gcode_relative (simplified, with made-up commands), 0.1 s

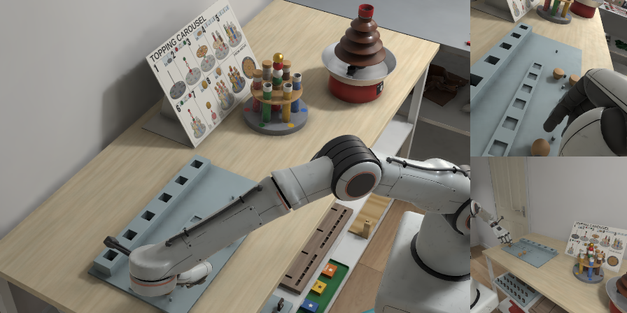R 636 320 57, 30 -8 -95, -22 -98 1, 22, tips 21 36 176, 22 98 179, 9 62 105, -14 57 93, -30 56 84. Base. Camera 114 1178 1290, 29 -70 -66, -92 -39 0

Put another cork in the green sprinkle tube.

G91 G1 X0.1 Y-0.5 Z-6.6
